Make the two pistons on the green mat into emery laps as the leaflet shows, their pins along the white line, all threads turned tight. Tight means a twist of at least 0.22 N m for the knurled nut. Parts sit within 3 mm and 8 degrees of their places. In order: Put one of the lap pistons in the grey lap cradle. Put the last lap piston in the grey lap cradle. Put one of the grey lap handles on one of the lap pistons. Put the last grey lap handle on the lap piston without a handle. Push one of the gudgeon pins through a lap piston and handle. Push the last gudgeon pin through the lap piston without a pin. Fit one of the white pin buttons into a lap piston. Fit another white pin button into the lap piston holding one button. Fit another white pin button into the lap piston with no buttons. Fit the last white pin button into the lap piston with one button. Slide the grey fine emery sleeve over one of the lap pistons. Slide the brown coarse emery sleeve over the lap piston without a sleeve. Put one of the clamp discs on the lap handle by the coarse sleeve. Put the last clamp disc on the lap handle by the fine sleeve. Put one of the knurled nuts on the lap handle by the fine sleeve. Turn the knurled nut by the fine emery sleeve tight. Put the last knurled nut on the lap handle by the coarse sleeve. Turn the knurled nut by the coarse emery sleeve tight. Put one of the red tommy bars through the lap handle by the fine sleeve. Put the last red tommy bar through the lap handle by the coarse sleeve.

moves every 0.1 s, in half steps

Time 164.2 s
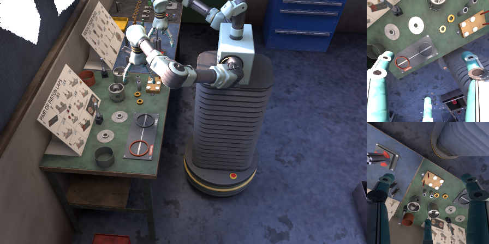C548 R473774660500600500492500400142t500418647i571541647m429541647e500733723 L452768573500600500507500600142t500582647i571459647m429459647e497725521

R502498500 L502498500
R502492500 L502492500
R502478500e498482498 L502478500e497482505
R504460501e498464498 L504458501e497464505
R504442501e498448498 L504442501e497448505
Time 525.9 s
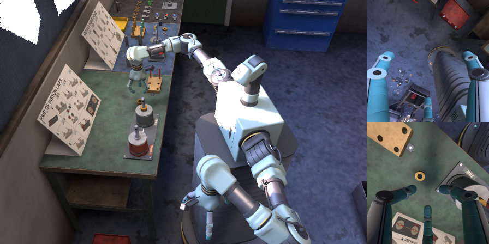C548 R444817601500600499510499401053t500465646i530517646m471517646e512752620 L526753379500600500413500549142t500582647i571459647m429459647e579724344

R492568537502370500500
R493584535502378502500
R493594531500390502500
R496588522500416502500
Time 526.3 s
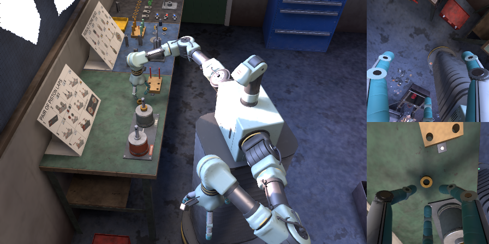C548 R442831607500600499570499429053t500465646i530517646m471517646e511756619 L525753379500600500413500549142t500582647i571459647m429459647e579724344

R500568512502442500500
R501540504502468500500
R502518500
R502504500
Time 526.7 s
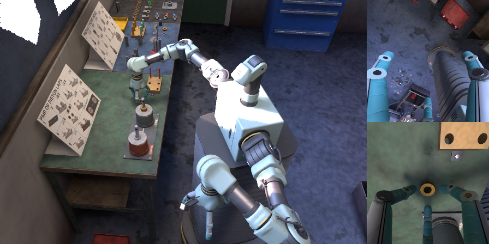C548 R442838608500600500582500443053t500465646i530517646m471517646e509760618 L525753380500600500413500549142t500582647i571459647m429459647e579724344

hold
hold
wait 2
R502506498
R502518498500498502500
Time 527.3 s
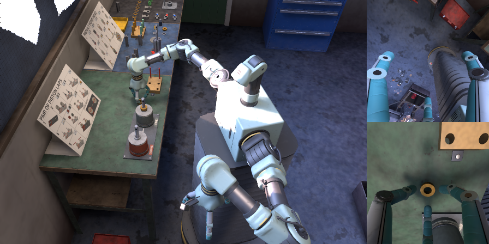C548 R442839608500600500582500443053t500465646i530517646m471517646e509760618 L525753379500600500413500549142t500582647i571459647m429459647e579724344

R502530498
R502536500
R500532500
R502524500
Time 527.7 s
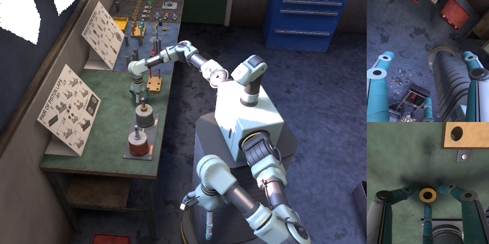C548 R442845608500600500583500444053t500465646i530517646m471517646e508762617 L525753379500600500413500549142t500582647i571459647m429459647e579724344

R502512500
R502504498
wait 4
Ri499501501
hold
hold
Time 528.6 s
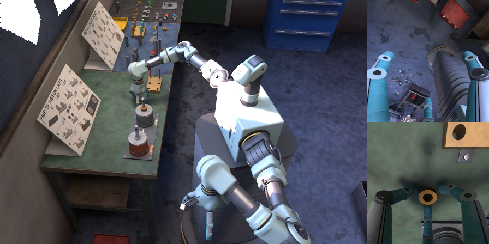C548 R442846608500600500583500444053t500465646i530517647m471517646e508763616 L525753379500600500413500549142t500582647i571459647m429459647e579724344

Rt500504500i495498500m504498500
hold
Rt500504500i495498500
Rt500504500i495498500m504498500
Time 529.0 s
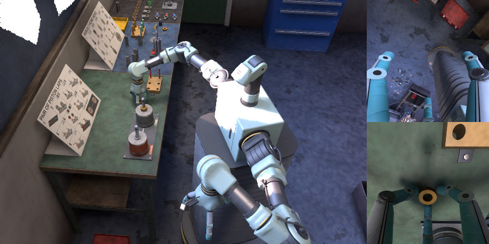C548 R442846608500600500583500444044t500470646i526515647m474515646e508763616 L526753379500600500413500549142t500582647i571459647m429459647e579724344

Rt500504500i496498500m504498500
Rt500504500i495498500
Rt500504500i496497500m504498500
Rt500504500i496497500m504498500
